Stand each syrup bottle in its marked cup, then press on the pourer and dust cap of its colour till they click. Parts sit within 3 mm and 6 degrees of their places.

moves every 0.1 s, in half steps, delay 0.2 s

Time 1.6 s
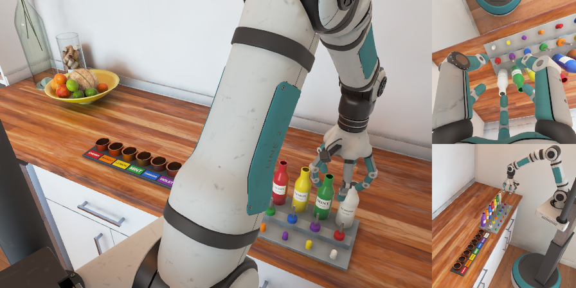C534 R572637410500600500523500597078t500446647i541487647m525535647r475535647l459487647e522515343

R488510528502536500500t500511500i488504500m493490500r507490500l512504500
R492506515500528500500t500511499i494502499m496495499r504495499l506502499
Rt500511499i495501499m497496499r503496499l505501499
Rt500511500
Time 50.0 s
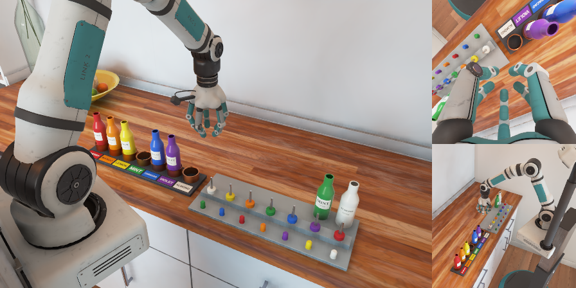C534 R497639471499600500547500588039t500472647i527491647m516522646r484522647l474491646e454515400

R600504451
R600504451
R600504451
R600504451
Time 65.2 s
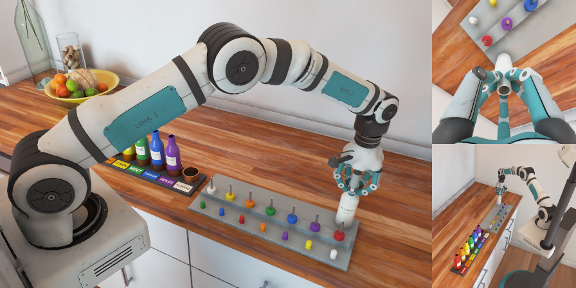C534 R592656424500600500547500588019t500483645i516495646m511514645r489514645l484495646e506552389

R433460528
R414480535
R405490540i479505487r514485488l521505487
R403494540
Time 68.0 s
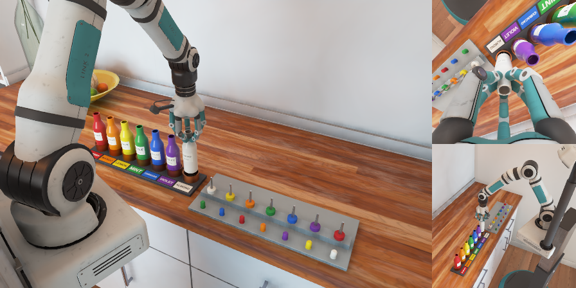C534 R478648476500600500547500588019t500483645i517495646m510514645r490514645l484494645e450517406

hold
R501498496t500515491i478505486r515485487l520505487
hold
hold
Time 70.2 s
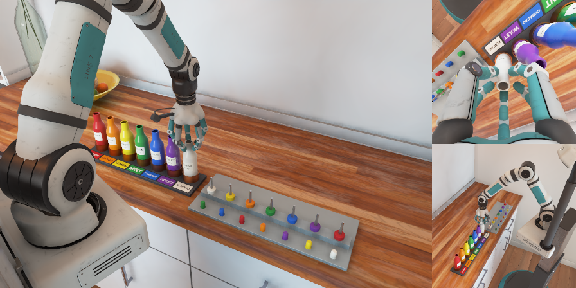C534 R478653476500600500547500588038t500472646i526491646m516522646r484522646l474491647e451519408

R529480463
R539520452
R548554442
R550574438
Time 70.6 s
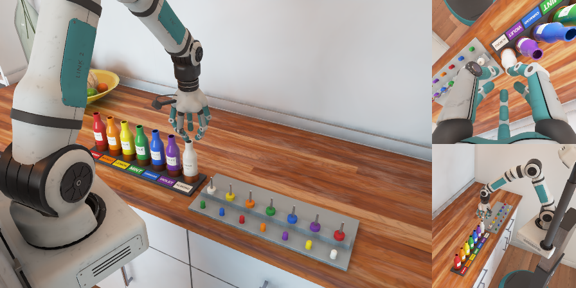C534 R482643471500600500547500588040t500472646i527491646m516523646r483523646l473491647e450514400

R548584440
R539576450
R527562464
R515540478
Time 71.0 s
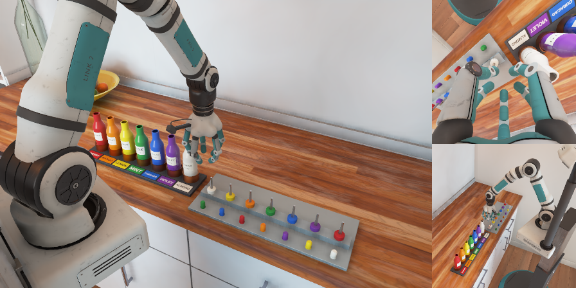C534 R492658459499600500547500588041t500471646i527491646m516523646r483523646l473491647e458518402

R505516489
hold
hold
R500502498
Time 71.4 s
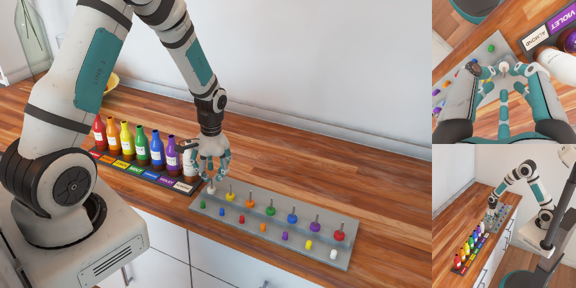C534 R496668454500600500547500588041t500471646i527491646m516523646r483523646l473491647e463521405

R502524498
R502548498t500501500i499500500m500499500r501499500l502500500
R500560498t500505500i496501500m498496500r503496500l505501500
R500558498t500508500i492503500m495493500r505494500l508503500
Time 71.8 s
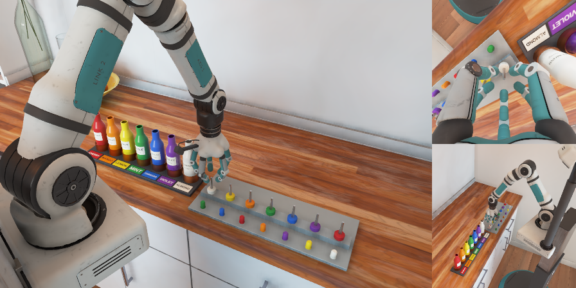C534 R496670454500600500547500588041t500471646i527491646m516523646r483523646l473491647e464523407

R500542498t500510500i490503500m494492500r506492500l505502500
R499524496t500505500i496502500m497496500r503496500l505502500
Ri495502500m497496500r503496500l505501500
Rt500507496i490503495m494491495r506492495l511503495
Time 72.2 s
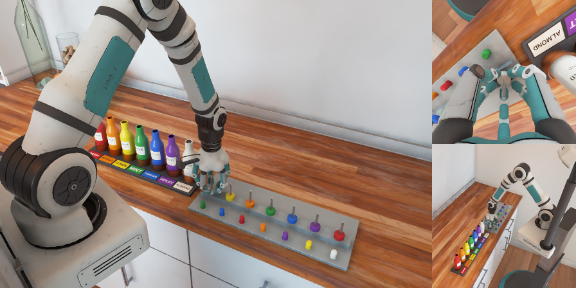C534 R496682454500600500547500588027t500479647i521493647m513518647r487518647l479493647e468530413

Rt500515491i480506487m487482487r512483487l520506487
Rt500519488i475508482m485478481r515479482l525508482
R500496498t500512493i483505489m490485489r510486490l516505490
R500478498t500513493i482506489m490484489r510486490l516506490
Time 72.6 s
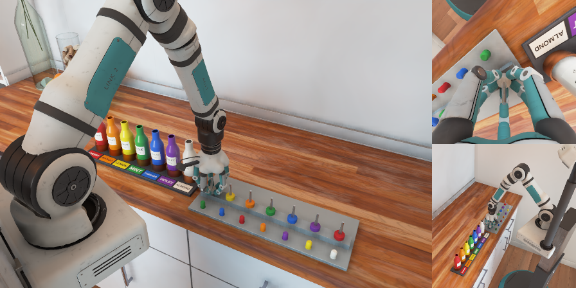C534 R496683454500600500547500588021t500481646i518494646m511515647r489515646l482494646e469531414

R498454498t500514492i481506488m489483488r511485489l518506489
R494430503
R489412510i480506488
R481408519t500515491i479507487m488482487r512484488l520507487
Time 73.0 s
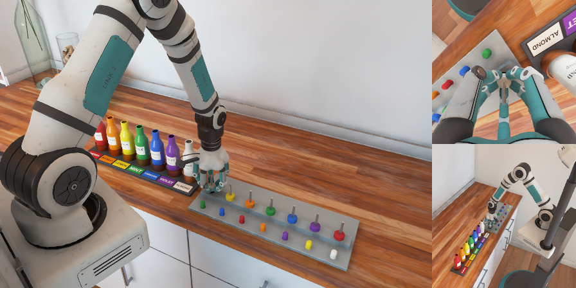C534 R496679454500600500547500588021t500481646i518494646m511515646r489515645l482494646e467528411

R474412528
R469418537t500517490i476507484m487479484r514482485l522508485
R466420541t500519489i474508482m485477482r515479483l525508483
R462424544t500520488i472508481m484476481r516478482l526508482
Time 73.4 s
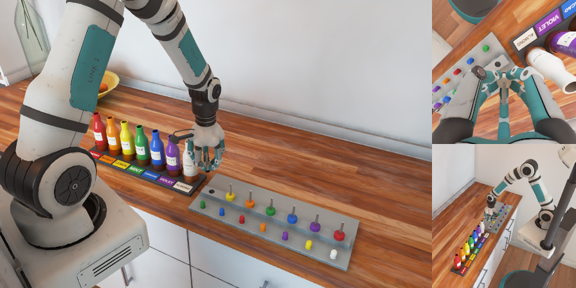C534 R491657460500600500547500588021t500481646i518494646m511515646r490515645l483494646e456517402

R460432542
R463452540
R470476533t500515492i479507487m489482487r511484489l519506488
R477504526t500514492i480506488m490483488r511485489l518506489
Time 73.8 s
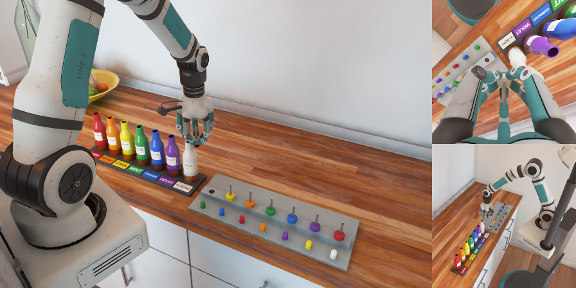C534 R484643469500600500547500588020t500481646i518494646m510515646r490514645l483494646e451514399

R484520516
R491516507
hold
hold
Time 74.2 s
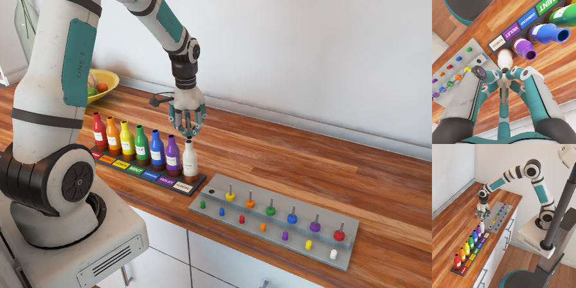C534 R478643476500600500547500588021t500481646i518494646m511515646r490515645l483494646e449515403

hold
R501502496
R501508496
R501518496
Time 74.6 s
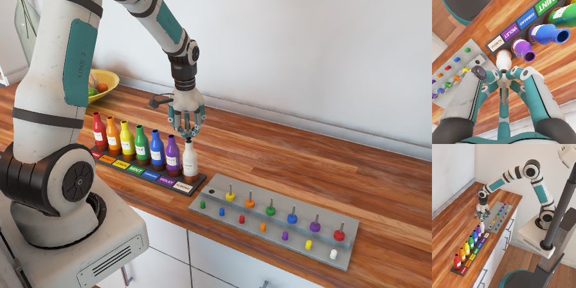C534 R478643476500600500547500588021t500481646i518494646m511515646r490515645l483494646e449515403

R500526498
R500530498
R499528496
R499528496
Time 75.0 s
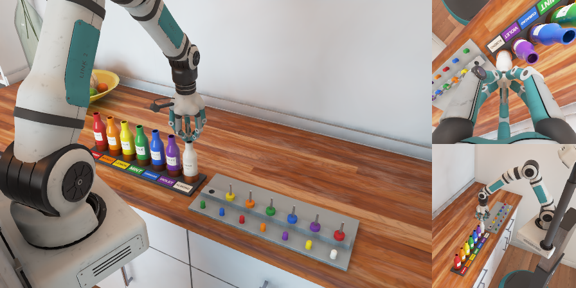C534 R478648476500600500547500588021t500481646i518494646m511515646r490515645l483494646e450517405

R499536494t500516491i478508486m486481486r513482486l522507486
R499536496t500518489i475508483m485479483r514480484l524508483
R501532496t500520488i473509481m483477481r516478482l526509481
R501518496
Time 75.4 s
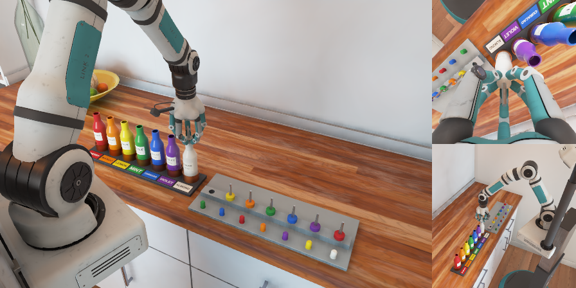C534 R478650476500600501547499588020t500481645i518494645m511515645r490514645l483494645e451518407

R501502496i473509482l526508482
R501488496
R501474496
R499472496
